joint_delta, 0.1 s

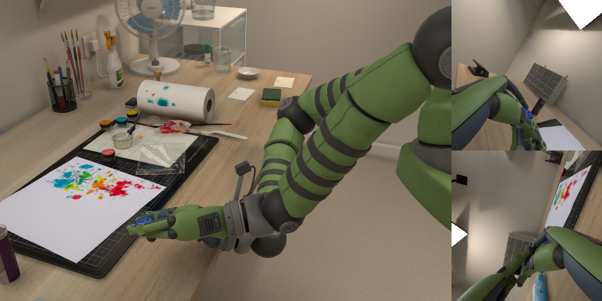R joints 73 101 52 110 -57 -76 34, 674 -302 112, 89 32 33, 36 -93 -8, 15, tips 13 21 147, 14 65 145, 6 37 70. L joints -48 82 -11 86 33 -60 48, 673 -316 124, 55 -75 -37, -84 -49 -25, 29, tips 15 -12 147, 13 -74 145, 6 -37 68. Torso joints 476. Camera 821 330 646, -37 -78 -50, -90 43 1

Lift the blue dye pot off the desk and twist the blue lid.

R500500500500500500500485t499519499i503475491m500499497 L500500500500501500500506t500505499i502499499m501503510
